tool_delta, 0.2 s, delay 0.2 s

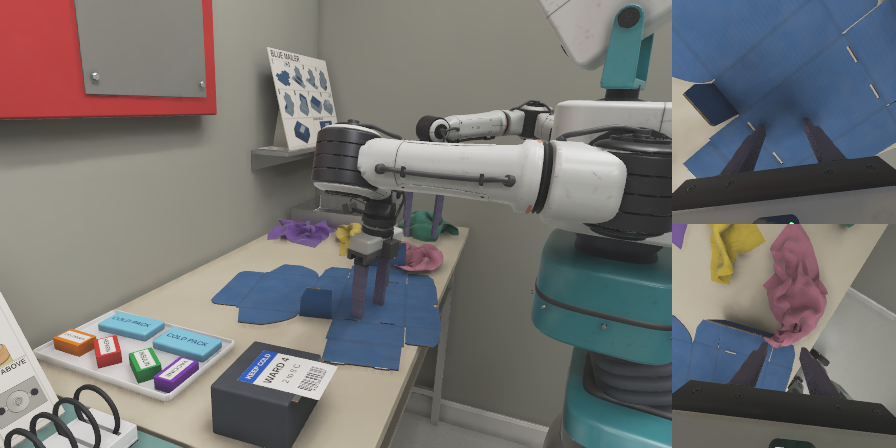R 224 313 1078, -2 100 7, 100 2 -3, 59. L 81 413 855, -6 100 5, 62 0 78, 70. Base. Camera 429, 1 27 96, 100 -3 0

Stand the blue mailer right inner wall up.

R503513530497501515500 L499499511500500500501
